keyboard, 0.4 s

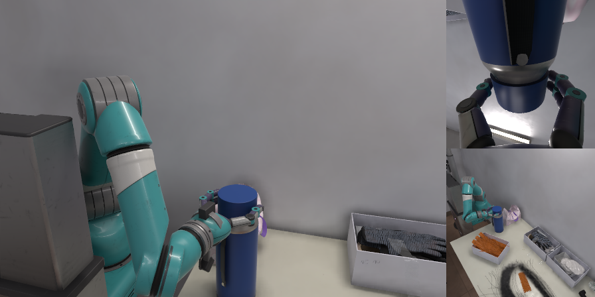R 25 341 606, 51 0 86, -86 1 51, 80, tips 0 -49 122, 10 46 123, -10 46 123. Camera 566, 0 35 94, 100 0 0

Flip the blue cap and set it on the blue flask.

> a2 r4 s3 k1 j1 z16 thumb 0 -7 0 index 0 9 0 middle 0 9 0
